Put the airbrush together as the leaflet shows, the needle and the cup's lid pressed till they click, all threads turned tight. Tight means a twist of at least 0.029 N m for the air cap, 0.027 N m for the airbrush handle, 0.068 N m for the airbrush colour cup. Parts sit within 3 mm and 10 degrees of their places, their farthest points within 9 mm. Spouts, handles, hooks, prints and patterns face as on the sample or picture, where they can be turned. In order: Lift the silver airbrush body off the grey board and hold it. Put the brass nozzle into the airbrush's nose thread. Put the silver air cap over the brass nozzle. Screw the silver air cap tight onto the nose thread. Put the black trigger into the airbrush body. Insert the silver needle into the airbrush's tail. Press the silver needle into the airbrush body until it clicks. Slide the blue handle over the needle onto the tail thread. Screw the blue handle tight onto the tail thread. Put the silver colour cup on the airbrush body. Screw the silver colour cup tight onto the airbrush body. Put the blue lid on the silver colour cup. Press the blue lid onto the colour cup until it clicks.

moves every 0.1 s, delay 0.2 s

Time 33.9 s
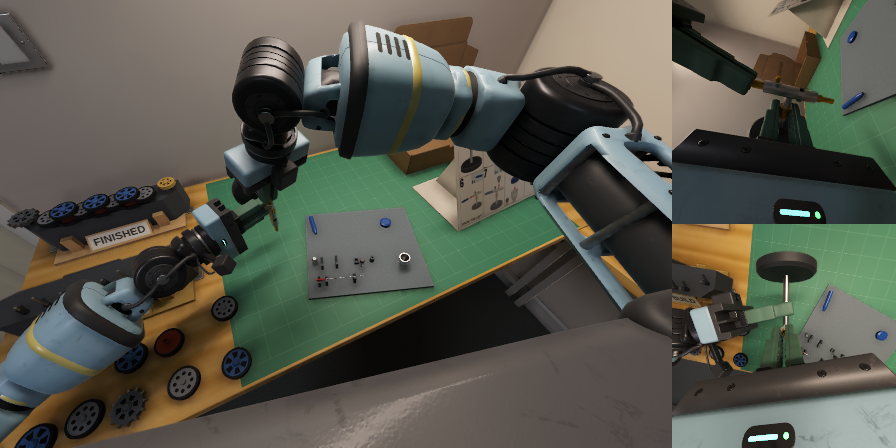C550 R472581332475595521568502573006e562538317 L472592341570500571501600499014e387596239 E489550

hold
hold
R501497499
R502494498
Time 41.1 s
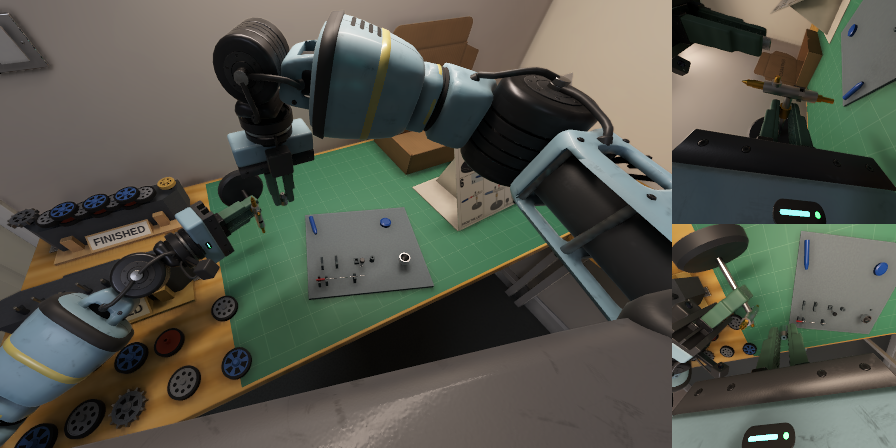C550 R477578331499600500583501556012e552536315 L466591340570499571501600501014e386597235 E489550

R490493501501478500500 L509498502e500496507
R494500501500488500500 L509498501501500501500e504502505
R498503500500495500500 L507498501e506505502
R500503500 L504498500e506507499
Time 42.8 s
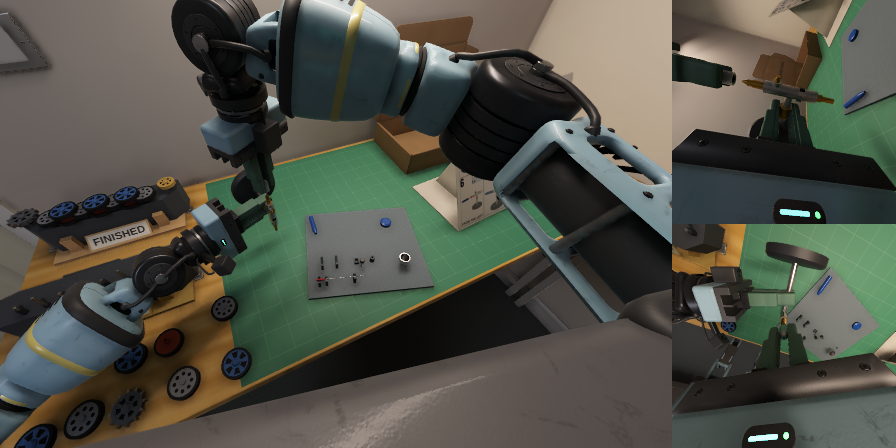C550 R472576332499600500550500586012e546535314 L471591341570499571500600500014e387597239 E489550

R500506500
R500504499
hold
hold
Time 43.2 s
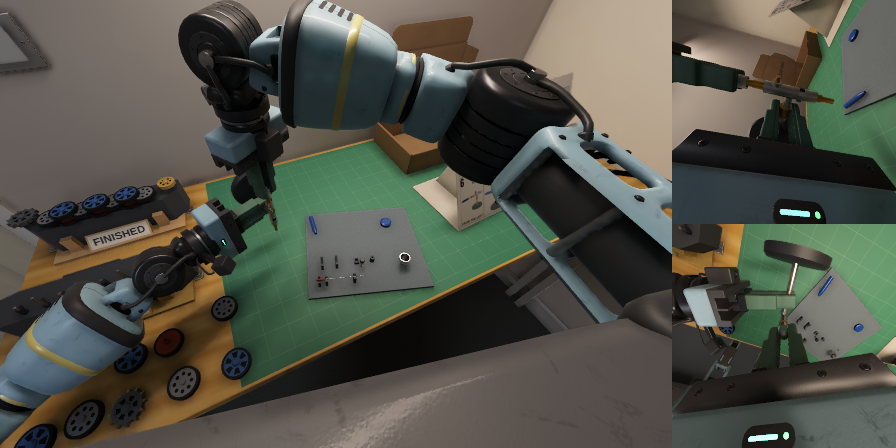C550 R472579332499600500550500586012e547536314 L471591341570499571500600500014e387597239 E489550

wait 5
R500500500
hold
R500501500
R501502499
R501503499
R500503500
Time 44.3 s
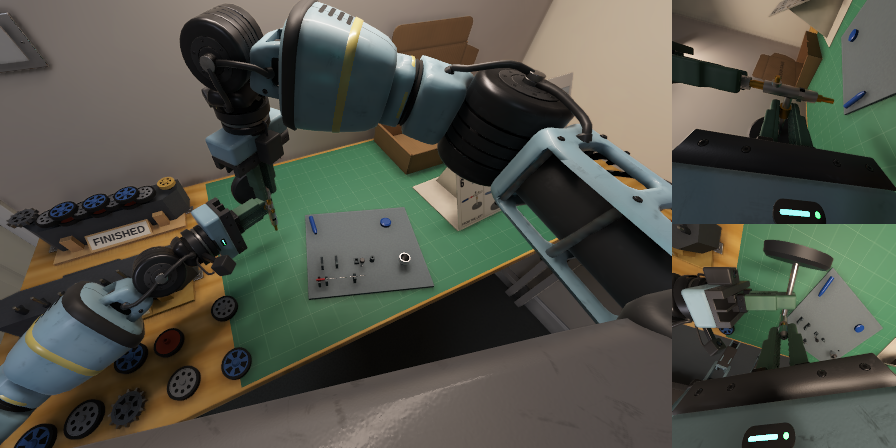C550 R472579332499600500550500586012e547537314 L471591341570499571500600500014e387597239 E489550

R500503500
R500504500
R501504500
R501504500500502500500
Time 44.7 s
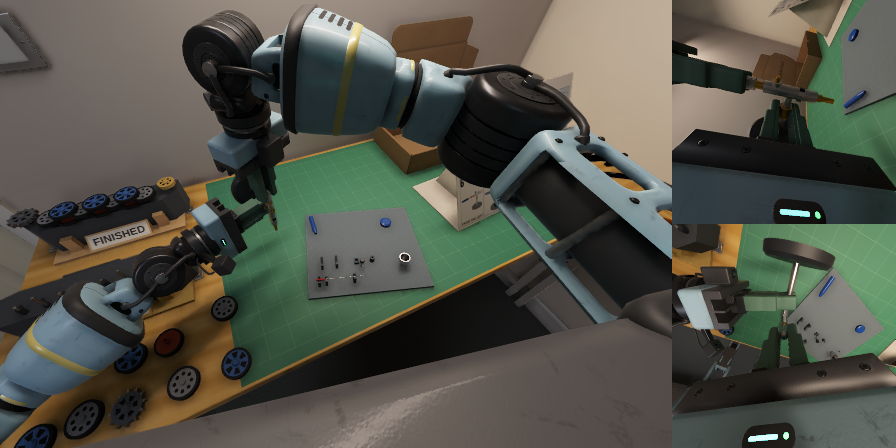C550 R472581332499600500550500586012e547538314 L471591341570499571500600500014e388597239 E489550

R500502500500513500500
R500501500500527500500
R500500500500539500500
R501500499500548500500
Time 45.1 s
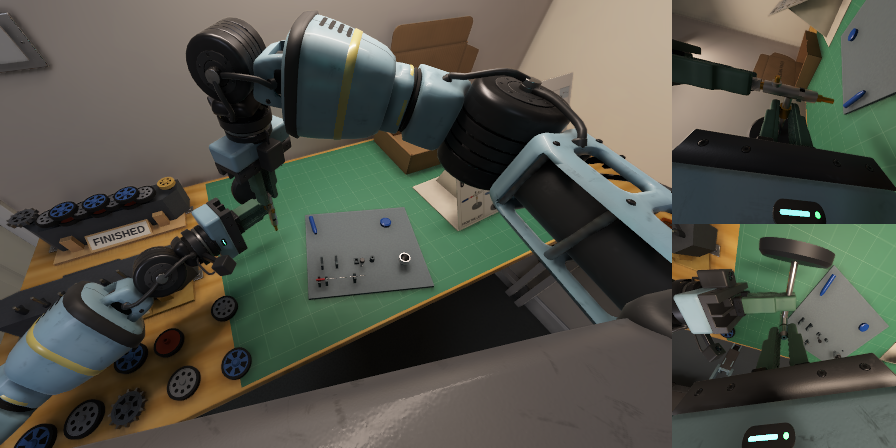C550 R472582332499600500562501579012e547538314 L471592341570500571500600500014e388597239 E489550

R501501500500552500500
R500501500500552500500
R500501500500553500500
R500500500500552500500
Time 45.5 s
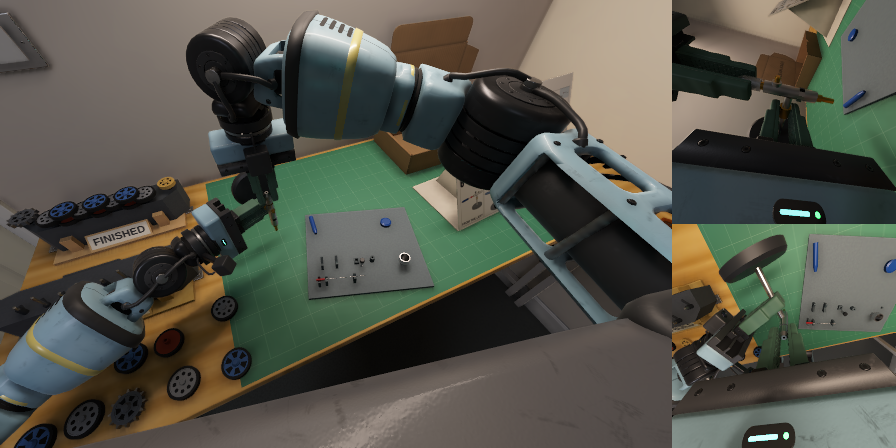C550 R472582332499600500598501518012e547538314 L471592341570500571500600500014e388597239 E489550

R501500500500552500500
R501501500500553500500
R500501500500553500500
R500501500500553499500
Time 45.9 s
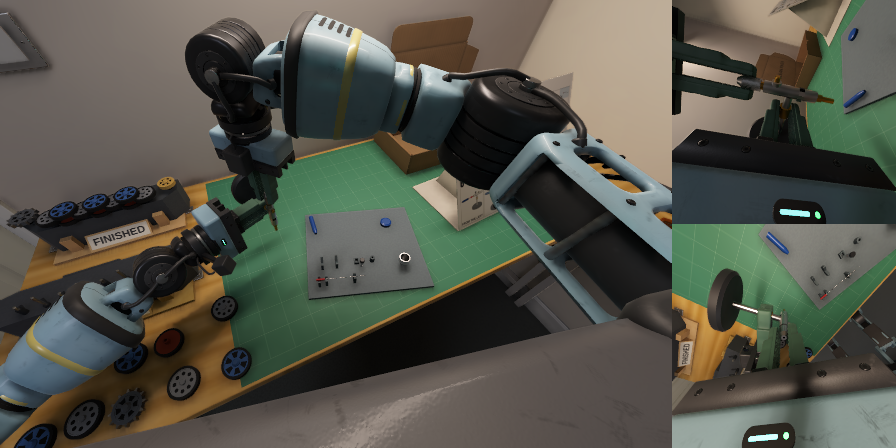C550 R472582332499600500587501450012e547538314 L471591341570500571500600501014e388597239 E489550

R500501500500552499500
R500501500500552500500
R501501500500553500500
R501501500500552499500
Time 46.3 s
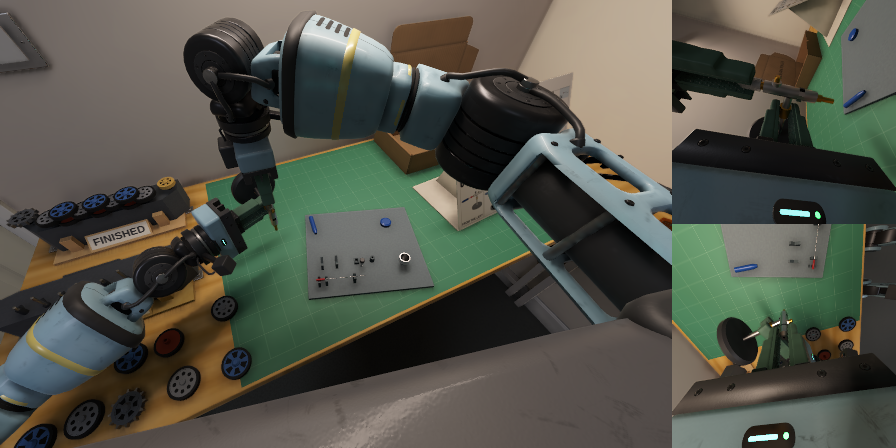C550 R471582332500600500515500401012e546538314 L471591341570499571500600501014e388597239 E489550

R501501499500553499500
R500501499501553499500
R500501500500553499500
R500501500500553500500e501496500
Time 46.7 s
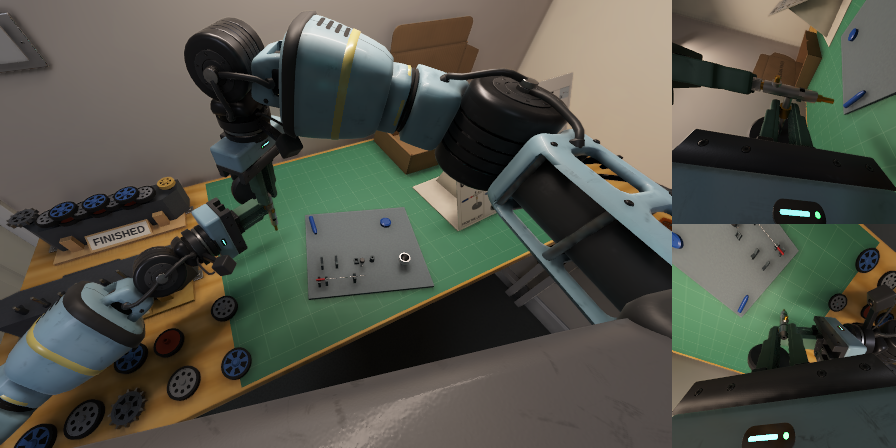C550 R472582332500600499440499420012e546538314 L472591341570499571500600500014e388597239 E489550

R501501500500552500500
R501500500500552499500
R501501500500553499500
R500501499500552499500
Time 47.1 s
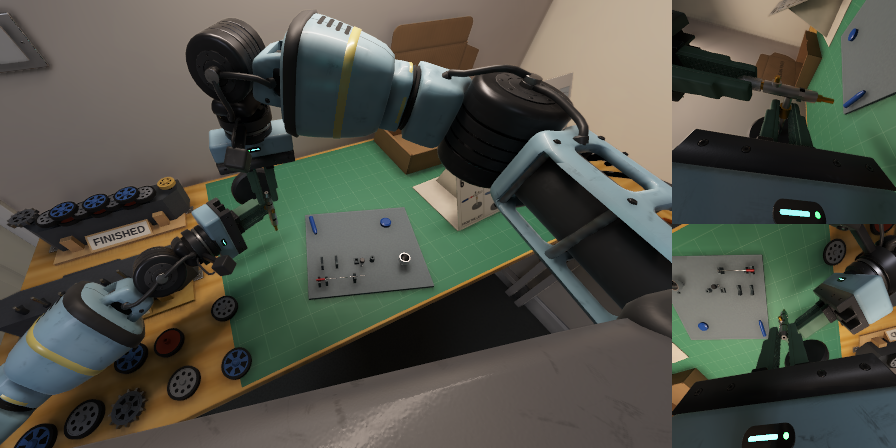C550 R472582332499600499401499487012e547537314 L471592341570500571500600500014e388597239 E489550

R500501499500552499500
R500501499500553499500
R501501500500553500500
R501501500500551500500
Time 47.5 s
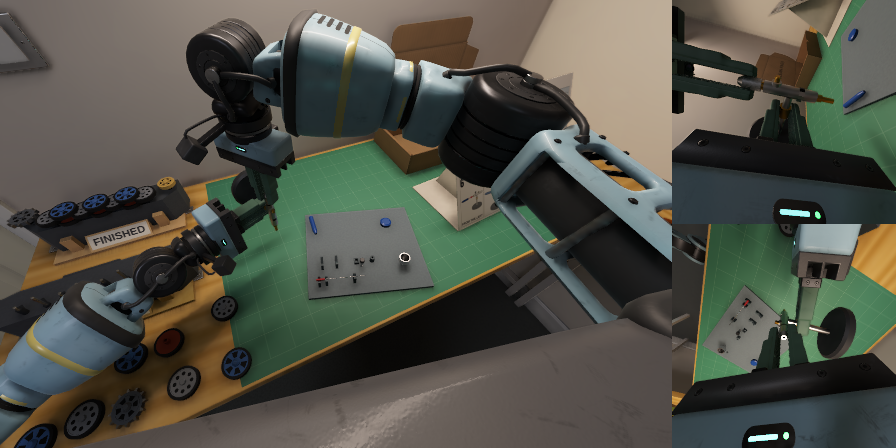C550 R471582332499600499421500562012e547537314 L471592341570499571500600500014e388597239 E489550

R501501500500543499500
R500501500500533499500
R500501499500519500500
hold
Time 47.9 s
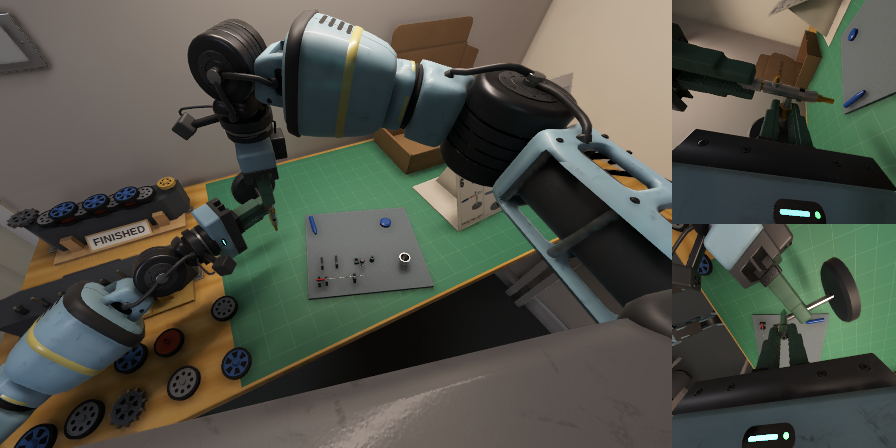C550 R472582332499600499480500598012e547537314 L471592341570500571500600500014e388597239 E489550

hold
hold
R500501500500486500507
R500501500500470500500
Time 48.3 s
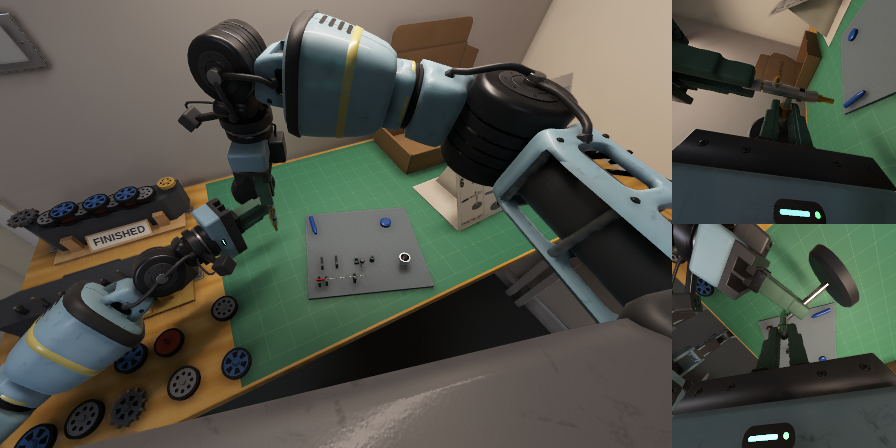C550 R472582332499600500491500600012e547537314 L471592341570500571500600500014e387597239 E489550

R500501500500458500500
R500499499500450500500
R500499499501447500500
R500499499501445500500
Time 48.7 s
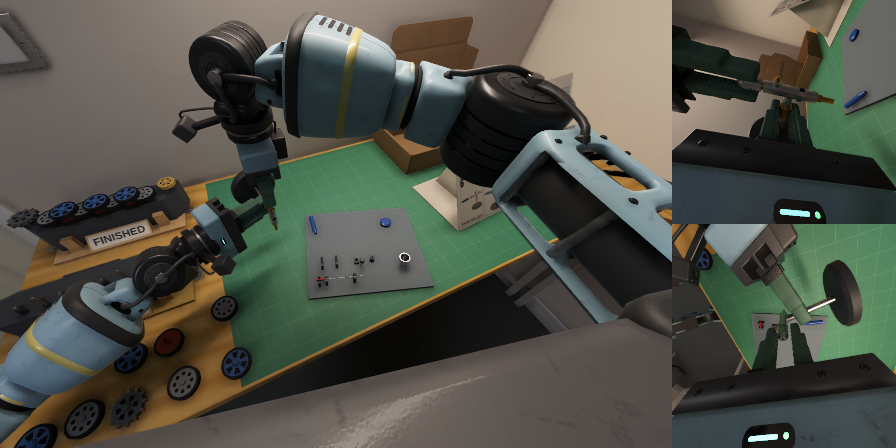C550 R472583332499600499446501584019e547537314 L471591341570499571500600501014e387597239 E489550

R500499499500445500500
R500499500500445500500
R500500500500446501500
R500500500500446501500
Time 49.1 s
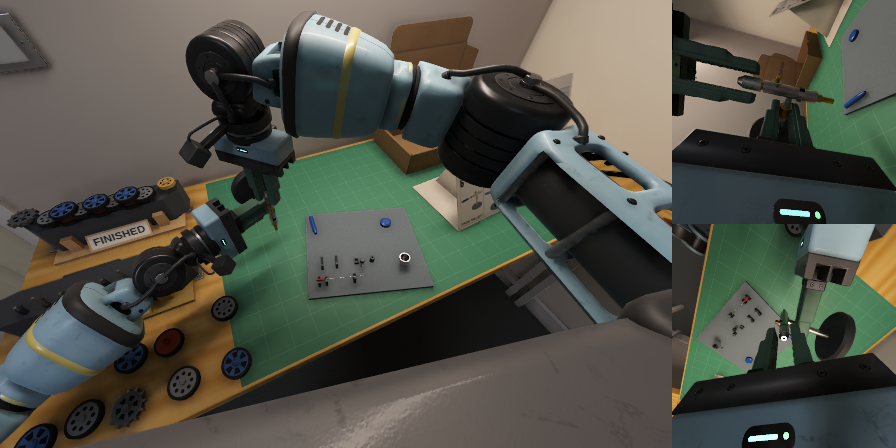C550 R472582332500600499402500517019e546537314 L471591341570499571500600501014e387597239 E489550

R500500500501447500500
R500500499501446500500
R500500499500446500500
R500500500500446500500
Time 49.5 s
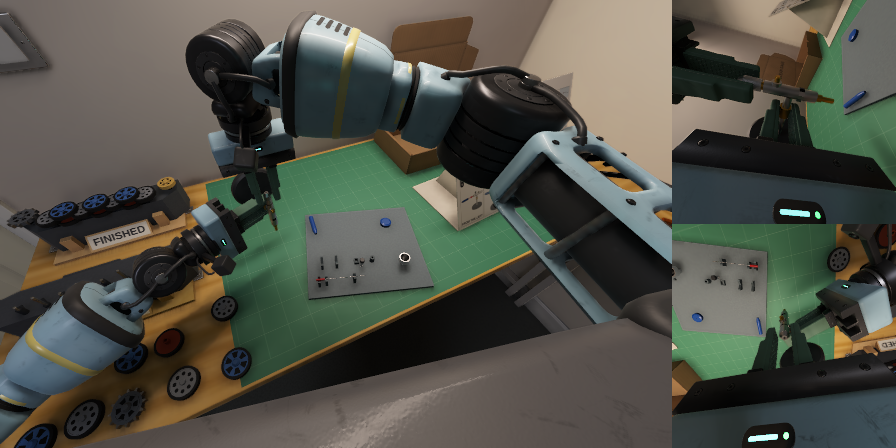C550 R472582332500600500420500440019e546537314 L471591341570499571500600500014e387597239 E489550

R500499500500446501500
R500499499500446501500
R500500499500446500500
R500500500501447500500
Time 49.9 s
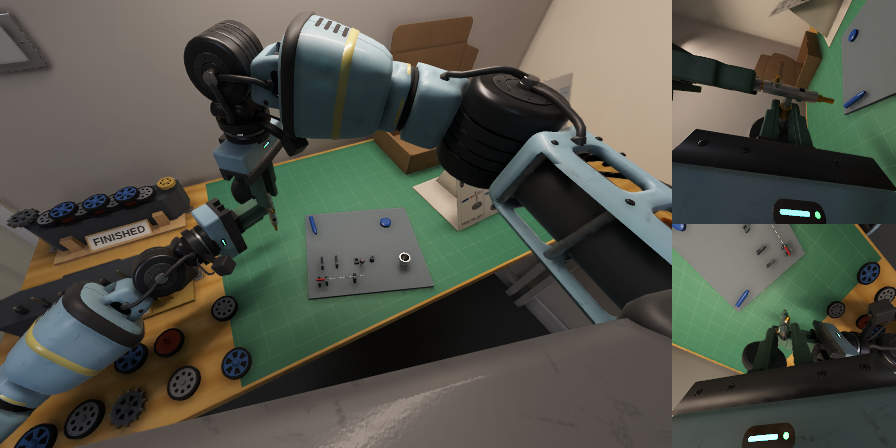C550 R472582332500600500490500401019e547538314 L471591341570499571500600500014e387597239 E489550

R500500500500446500500
R501500499500445500500
R500500499500446501500
R500499500500446501500
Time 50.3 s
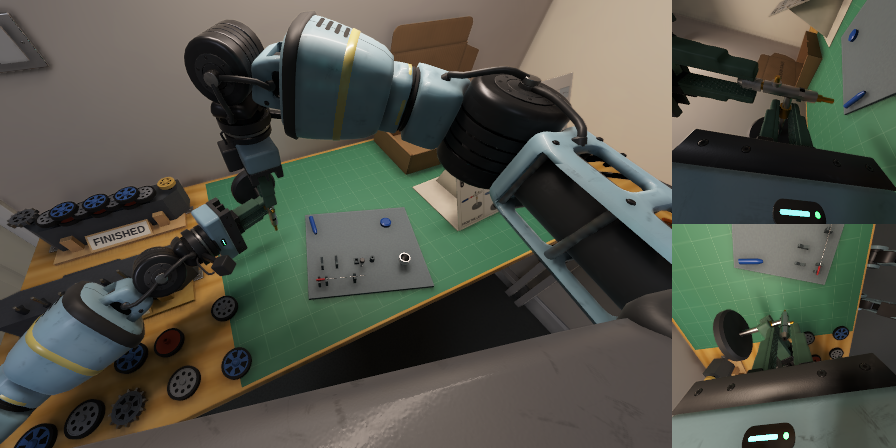C550 R472582332500600500558500418019e547538314 L471591341570499571500600500014e387597239 E489550

R500499500500446500500
R500500500500445500500
R500500499500446500500
R501500499501446500500
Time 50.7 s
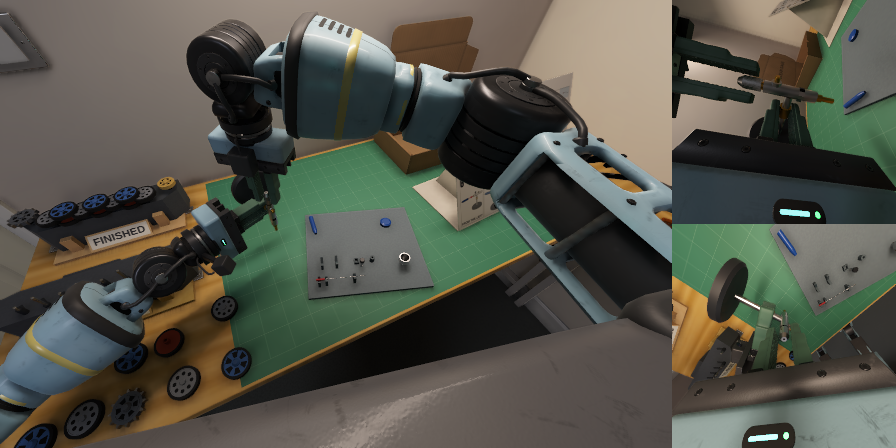C550 R472582332499600500600501497019e547538314 L471591341570499571500600500014e387597239 E489550

R501500500501446500500
R500500500500447500500
R500500499500455500500
R500499499500465500500
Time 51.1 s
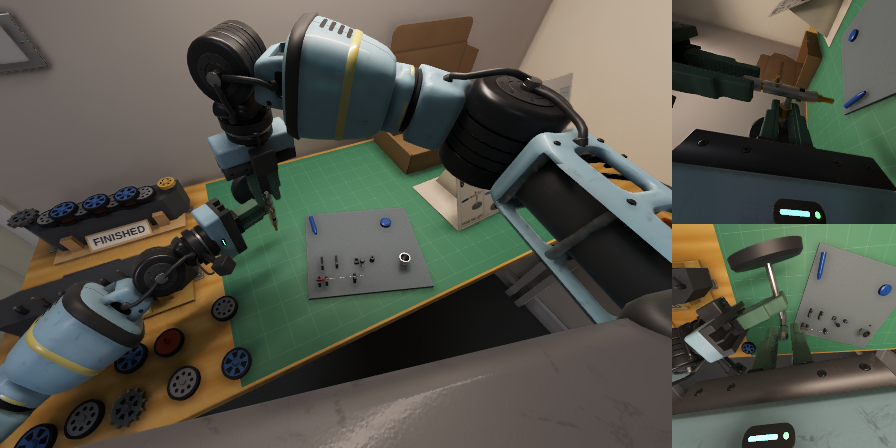C550 R472582332499600500570500571019e547538315 L471591341570499571500600501014e387597239 E489550

R500499500500481500500
R500500500500494500500
hold
hold
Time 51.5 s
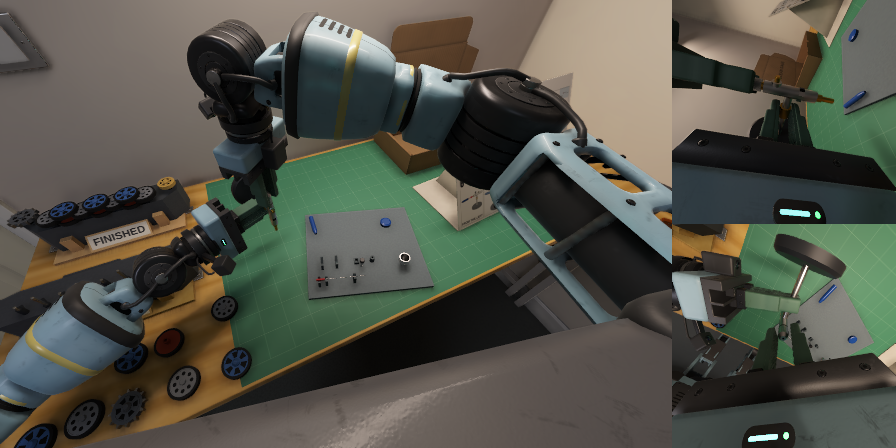C550 R472582332499600500536501593019e547538314 L471591341570499571500600501014e387597239 E489550

R500499499500514500490
R500499499500529500500
R500500500500541500500
R501500500500550500500
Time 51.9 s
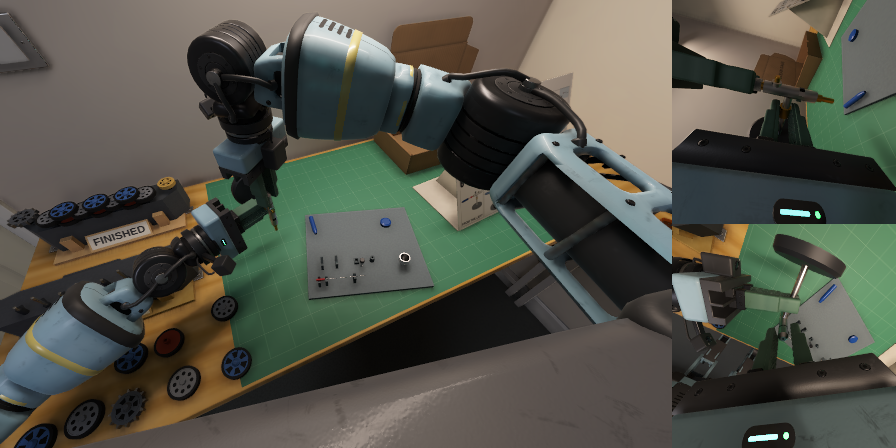C550 R472582332499600500548501588013e547538314 L471591341570499571500600500014e387597239 E489550

R501500500500553500500
R500500500500554500500
R500499500500554500500
R500499500500554500500
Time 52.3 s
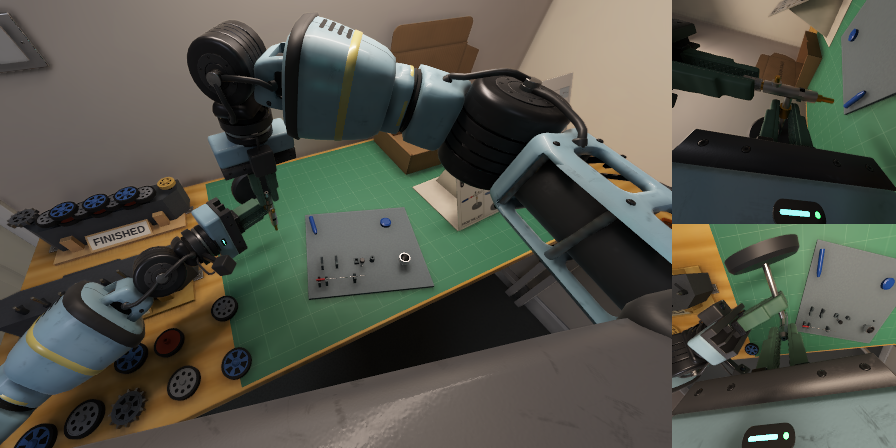C550 R472583332499600500595501532012e547538314 L471591341570500571500600501014e388597239 E489550

R501500500500555500500
R501500500500554500500
R501500500500554500500
R500499500500554500500
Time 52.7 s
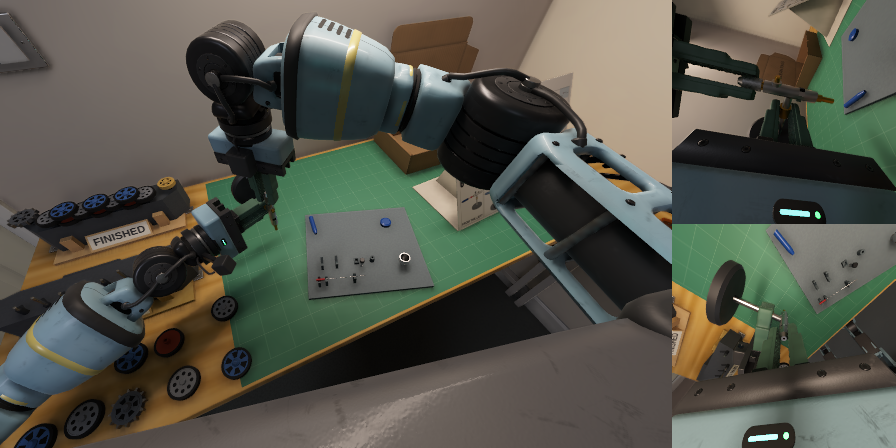C550 R472583332499600500592501461012e547538314 L471591341570499571500600501014e388597239 E489550

R500499500500555499500
R500499500500555499500
R501500500500554500500
R501500500500554500500
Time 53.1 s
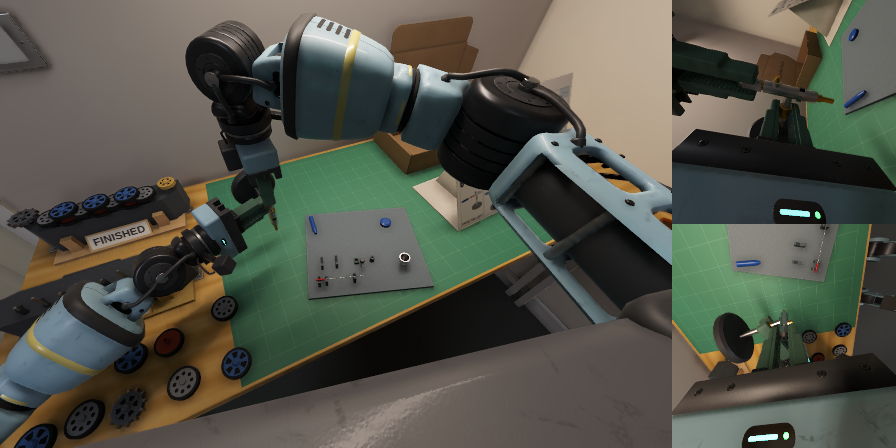C550 R471583332500600500534500406012e546538314 L471591341570499571500600500014e388597239 E489550

R501499500500553499500
R500499499500554499500
R500499499501554499500
R501500500500554500500
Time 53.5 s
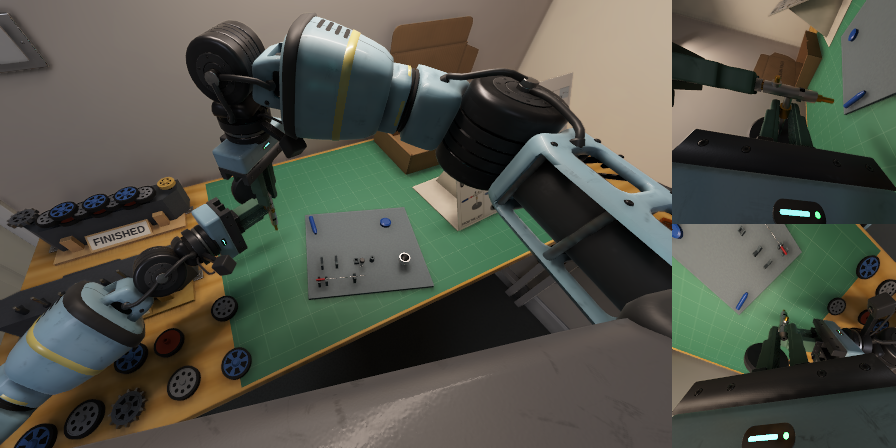C550 R471583332500600499446499416012e546538314 L471591341570499571500600500014e388597239 E489550

R501500500500554500500
R501500500500554499500
R500499500500555499500
R500499500500554500500
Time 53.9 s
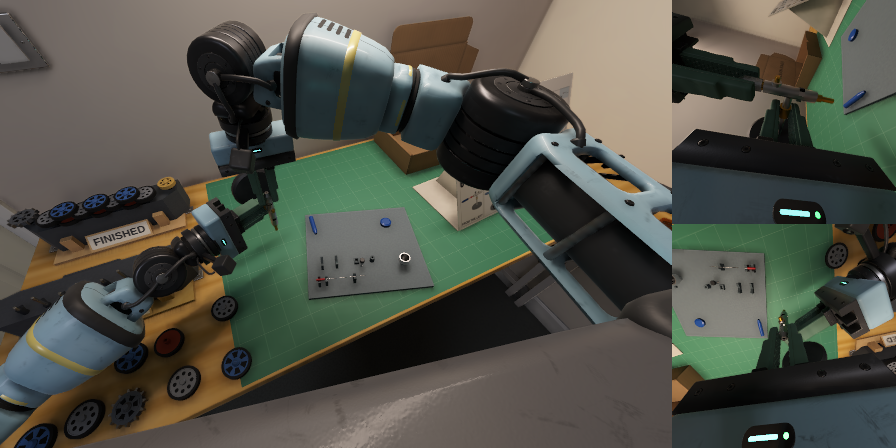C550 R472583332500600499404499472012e547538314 L471591341570500571500600500014e388597239 E489550

R500500500500554500500
R501500500500554499500
R501499499500554499500
R500499499500553500500
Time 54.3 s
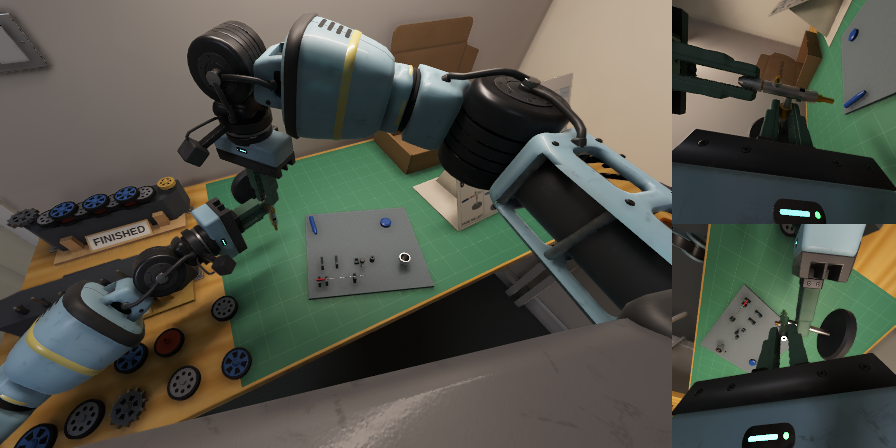C550 R471583332499600499420500560012e547538314 L471591341570500571500600500014e388597239 E489550

R500500500500545500500
R501500500500533500507
R501499500500506500500
R500499499500479500500
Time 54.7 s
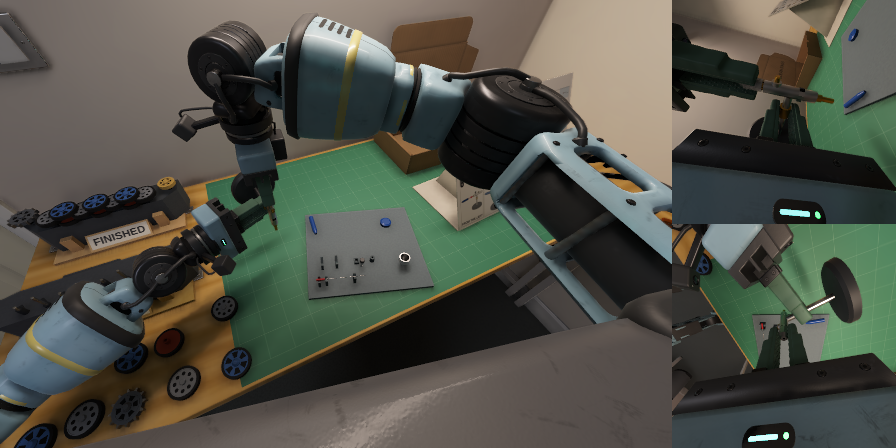C550 R471583332499600499480500598014e547538315 L471591341570500571500600500014e388597239 E489550

R499500499500460500500
R500500499500450500500
R500500500500447500500
R500500500500446500500
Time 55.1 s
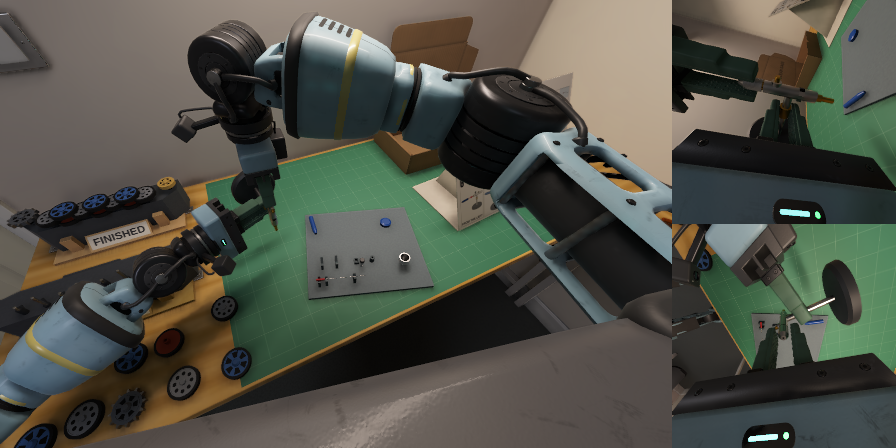C550 R472583332499600499446501584019e547538314 L471591341570499571500600500014e387597239 E489550

R500500499501445500500
R500500499501446501500
R500499500500446501500
R500500500500446500500
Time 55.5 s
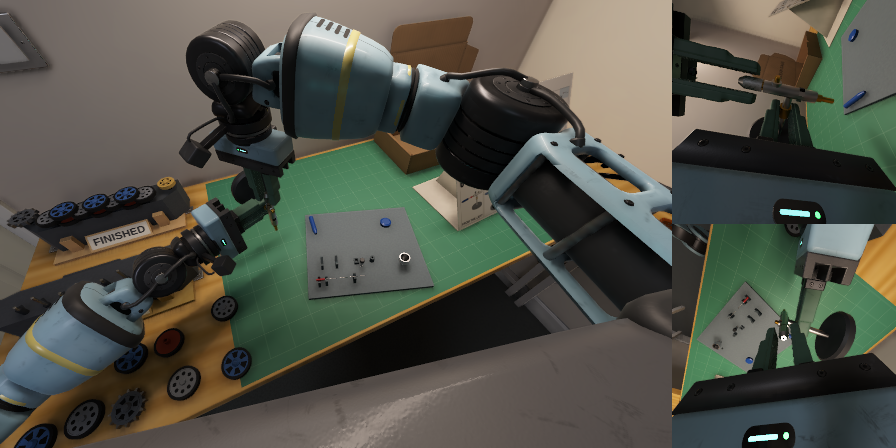C550 R472583332500600499402500518019e547538314 L471591341570499571500600500014e387597239 E489550

R500500499500445500500
R500500499500446500500
R500499500500446500500
R500499500501446501500
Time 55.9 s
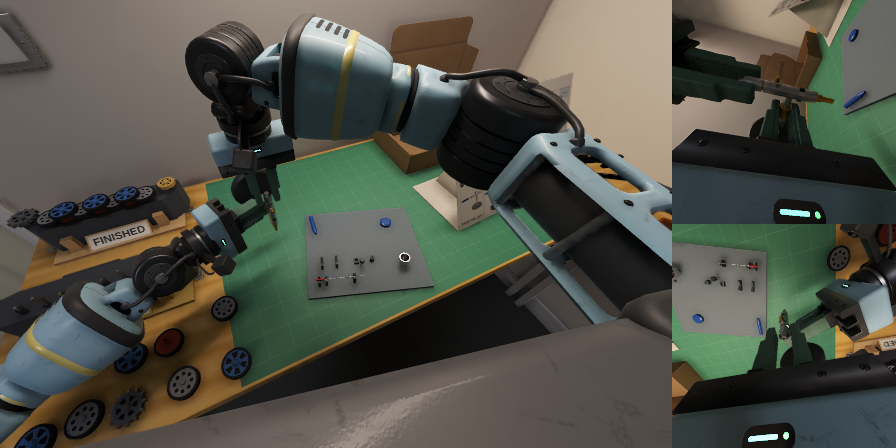C550 R472583332500600499420500440019e546538314 L471591341570499571500600500014e387597239 E489550

R500500499501446501500
R501500499500446500500
R501500500500446500500
R500500500500445500500
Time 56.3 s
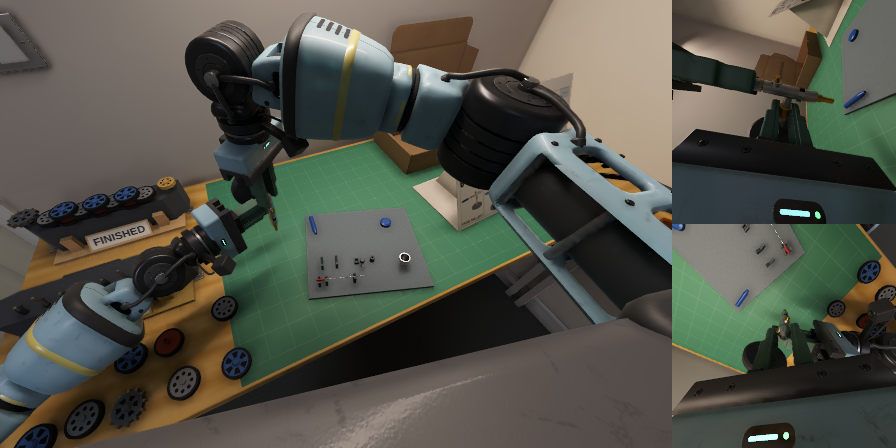C550 R471583332500600500488500401019e547538314 L471591341570499571500600501014e387597239 E489550

R500500499500446500500
R500500499500446500500
R500499500500445500500
R500499500500445501500
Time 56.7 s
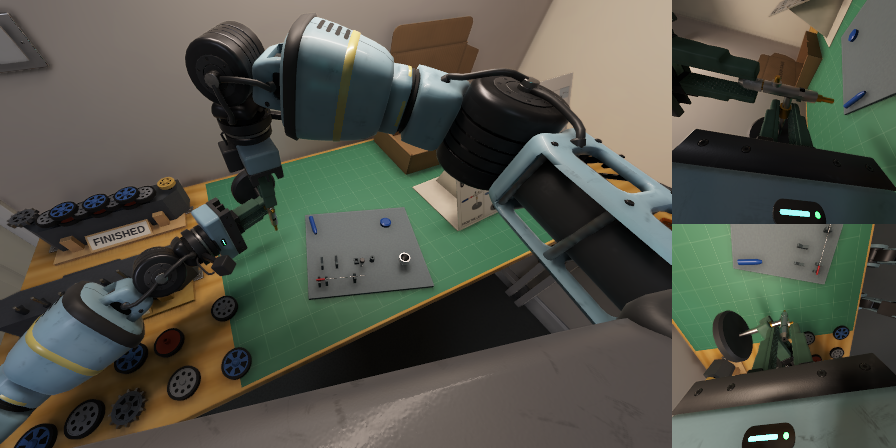C550 R472583332500600500556500417019e547538314 L471591341570499571500600500014e387597239 E489550

R500500500500446501500
R501500500500446500500
R500500499501446500500
R500500499501446500500
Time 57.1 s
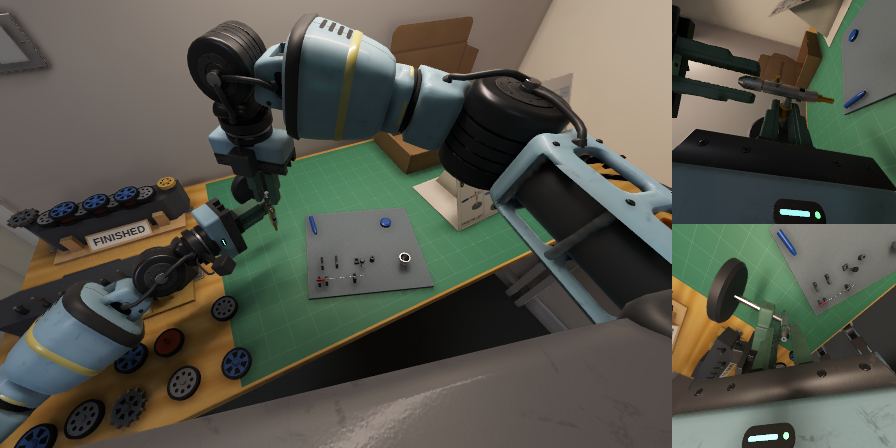C550 R472583332499600500600501496019e547538315 L471591341570499571500600500014e387597239 E489550

R500500500500447500500
R500499500500448500500
R500499499500454500500
R500500499500465500500
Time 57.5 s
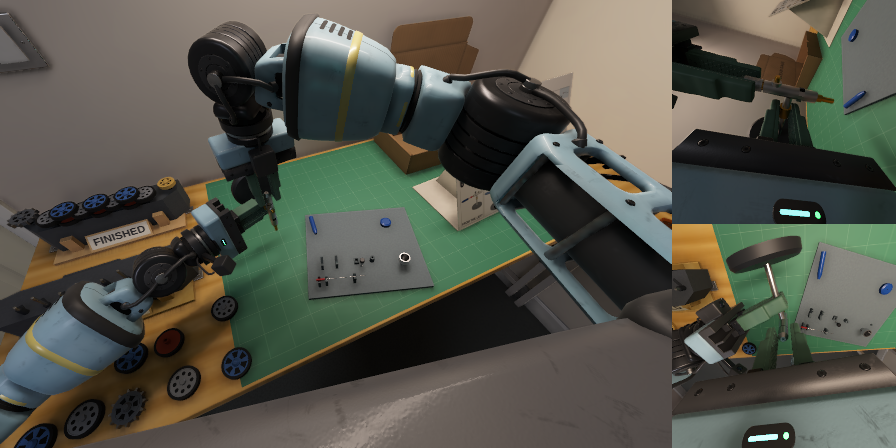C550 R472583332499600500572501570019e547538315 L471591341570499571500600501014e387597239 E489550

R500500500500481500500
hold
hold
R500500499500514500491
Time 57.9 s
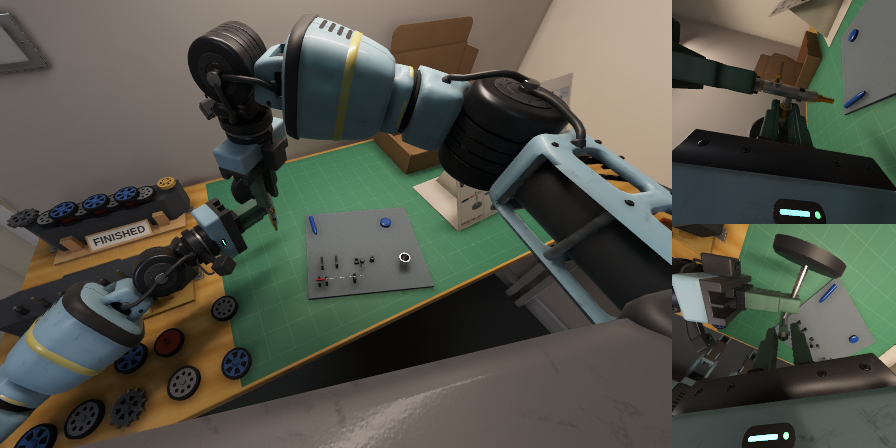C550 R472583332499600499537501593019e547539314 L471591341570499571500600501014e387597239 E489550

R500500499500529500500
R500500500500541500500
R501499500500549500500
R501500500500553500500
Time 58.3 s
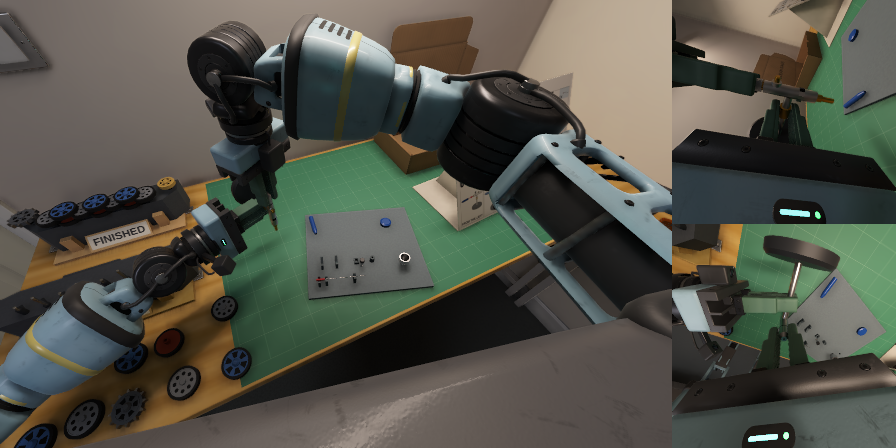C550 R471583332499600500561501579012e547539314 L471591341570499571500600500014e388597239 E489550

R501500500500555500500
R500500500500555500500
R500499500500553500500
R500499499500553500500
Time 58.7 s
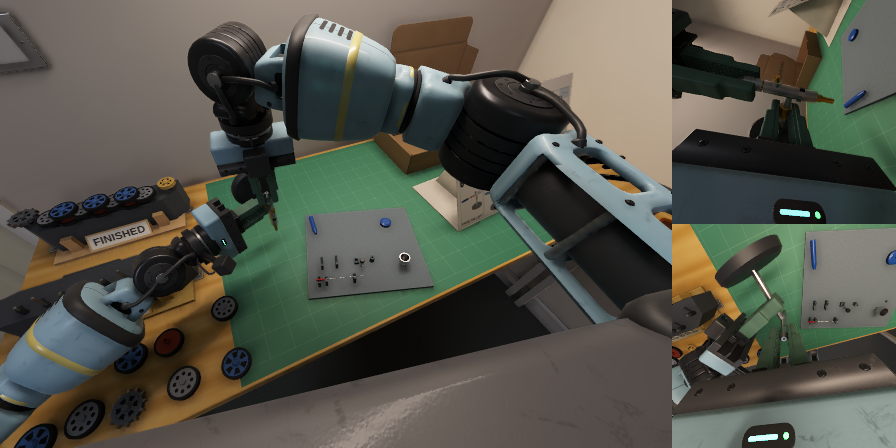C550 R472583332499600500599501510012e547539315 L471591341570500571500600501014e388597239 E489550

R501499499500555500500
R500500500500555500500
R500500500500554500500
R500500500500553500500
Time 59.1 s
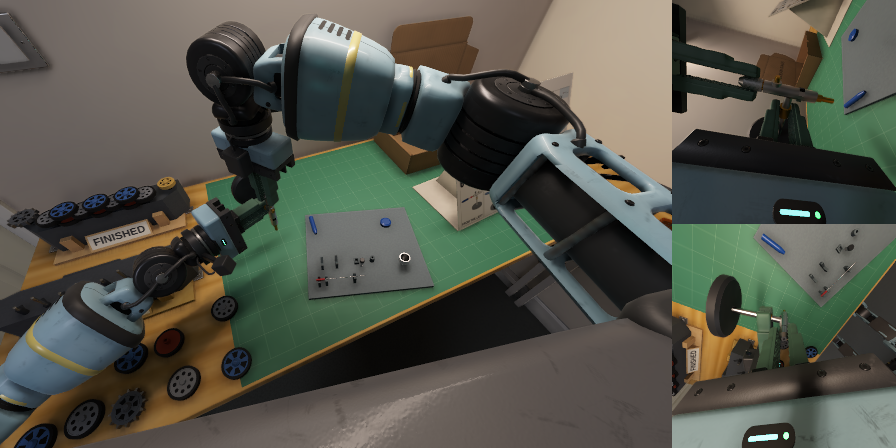C550 R472583332500600500575501434012e547538314 L471591341570499571500600501014e388597239 E489550

R500499500500554500500
R500499500500555500500
R500500500500554500500
R501500500500553500500
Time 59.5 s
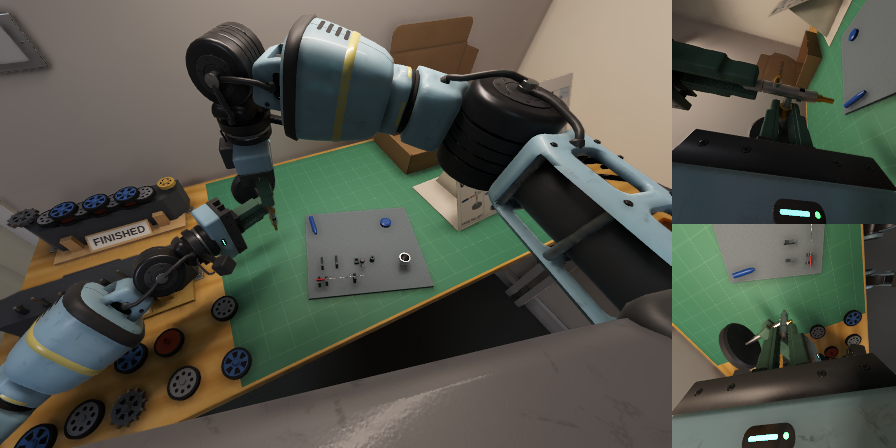C550 R471583332500600500503500400012e546538314 L471591341570499571500600501014e388597239 E489550

R501499500500554499500
R501499500500554499500
R500499500500554500500
R500500500500555500500
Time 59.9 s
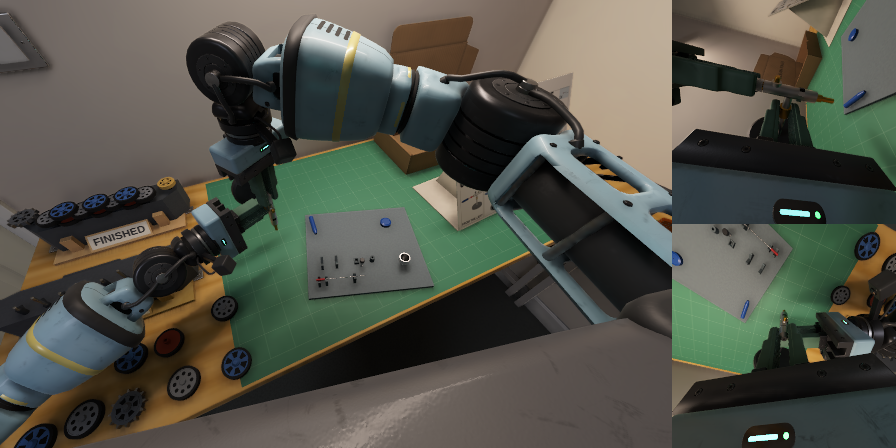C550 R472583332500600499430500429012e546538314 L471591341570499571500600500014e388597239 E489550

R500500500500555499500
R501499500500554499500
R501499499500554500500
R501499500500554500500
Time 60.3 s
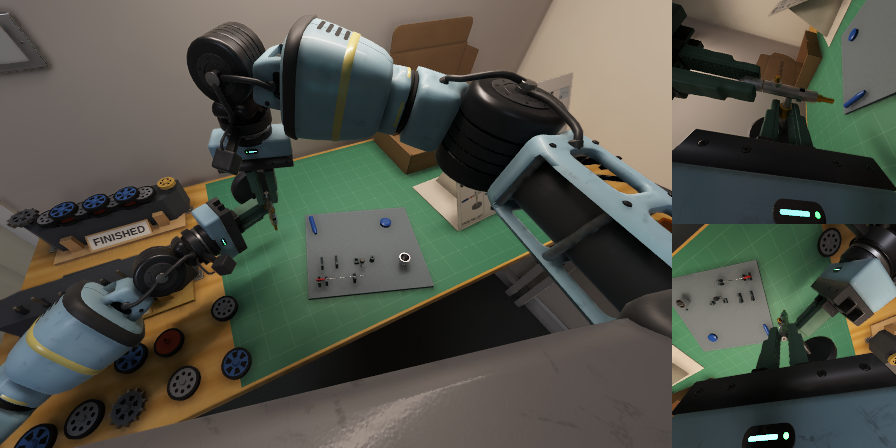C550 R471583332500600499400500494012e546539314 L471591341570500571500600500014e388597239 E489550

R500500500500554499500
R500499500500554499500
R500499500500552500500
R501499500500544500500
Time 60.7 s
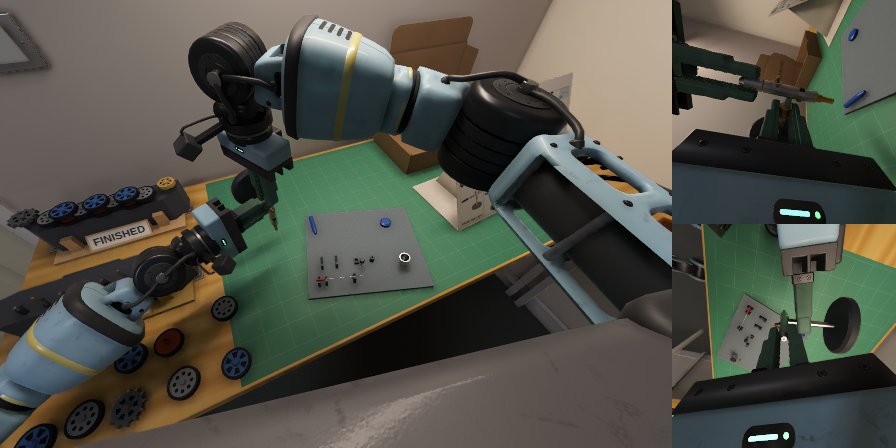C550 R471583332499600499435501576012e547539314 L471591341570500571500600500014e388597239 E489550

R501500500500532500507
R501499500500506500500
R500499499500479500500
R500500499500460500500
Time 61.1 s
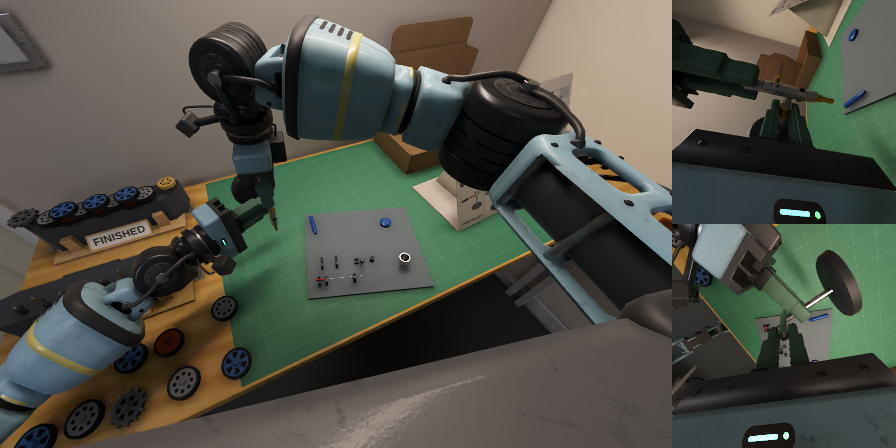C550 R472583332499600499485501599019e547539315 L471592341570500571500600500014e387597239 E489550

R500500499501450500500
R500500499501447500500
R500500499500446500500
R500500500500446500500
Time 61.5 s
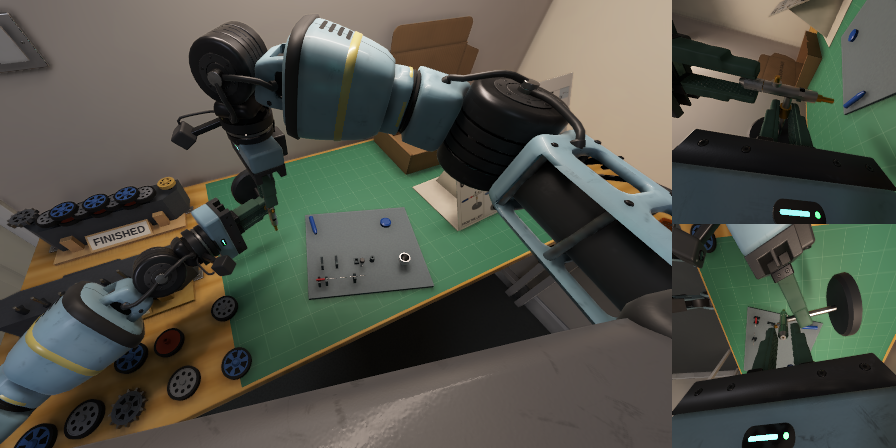C550 R472583332499600499430500572019e547539314 L471591341570499571500600500014e387597239 E489550

R500500500500446500500
R500500500500446500500
R500500499500446501500
R500499499501447501500
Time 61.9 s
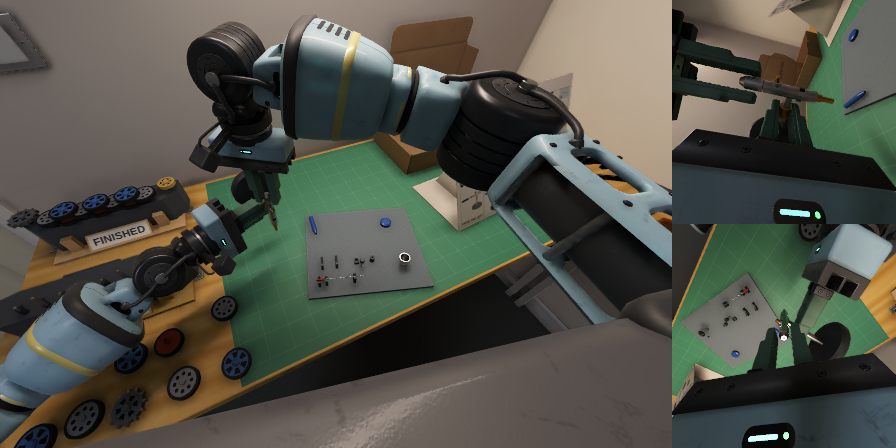C550 R472583332500600499400500508019e546539314 L471591341570499571500600500014e387597239 E489550

R500499500501447500500
R500500500500446500500
R500500499500446500500
R500500499500447500500
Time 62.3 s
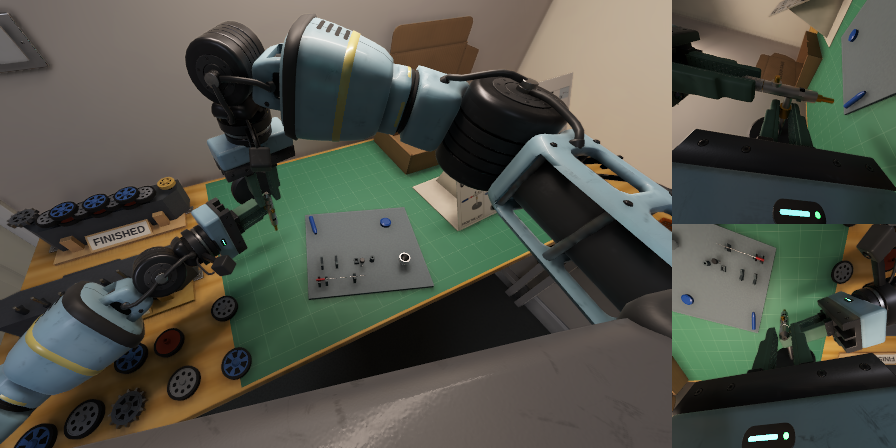C550 R472583332500600500426500432019e546538314 L471591341570499571500600501014e387597239 E489550

R500499500500446500500
R500500500500446501500
R500500499500446501500
R501500499500447500500
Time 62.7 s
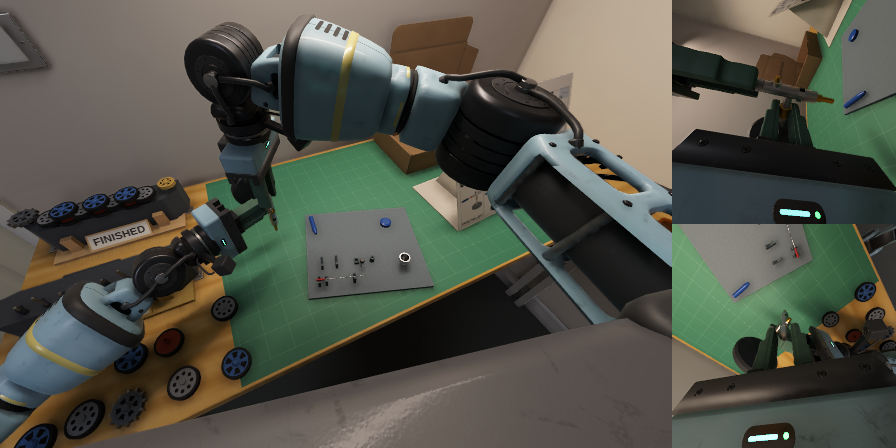C550 R471583332500600500510500400019e547538314 L471591341570499571500600501014e387597239 E489550

R501499500500447500500
R500499500500446500500
R500500500500446501500
R500500499500446501500
